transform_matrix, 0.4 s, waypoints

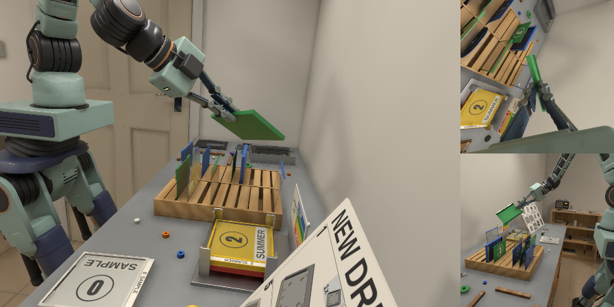R 544 -120 1083, 62 53 -57, 24 56 79, 8. Base. Camera 628 -742 1178, -11 95 -29, 99 14 7
matrix: -0.742 0.245 0.625 0.544 0.633 0.563 0.531 -0.120 -0.221 0.790 -0.572 1.083; gripper: 0.008
base: 0.000 0.000 0.000

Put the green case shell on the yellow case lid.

matrix: -0.284 0.371 0.884 0.539 0.958 0.145 0.247 -0.209 -0.036 0.917 -0.397 1.030; gripper: 0.000
